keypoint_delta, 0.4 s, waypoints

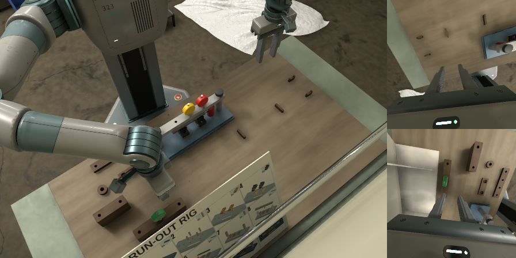R -121 809 280, 0 100 1, -59 -1 81, 38. L 218 801 745, 0 100 0, -89 0 -45, 43. Base. Camera 977, -3 87 50, 100 4 0

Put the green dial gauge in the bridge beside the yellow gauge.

R486518451501499497501500497 L501500500498499500498500499 B500500500
